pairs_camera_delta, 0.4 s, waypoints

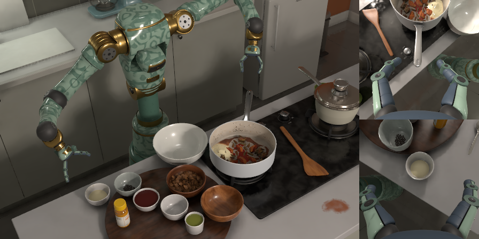R -341 170 1585, 57 76 31, -41 59 -70, 83, tips 0 -66 85, 0 65 86. L 275 -189 1794, -8 99 8, -97 -10 20, 52, tips 0 32 96, 0 -31 97. Camera 1236, -5 -78 -63

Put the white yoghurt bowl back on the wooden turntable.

R: position x=-7 y=-11 z=-5 thumb thumb_x=+0 thumb_y=+0 thumb_z=+0 index index_x=+0 index_y=+1 index_z=-1 | L: position x=+0 y=+0 z=+0 grip=+1 thumb thumb_x=+0 thumb_y=+0 thumb_z=+0
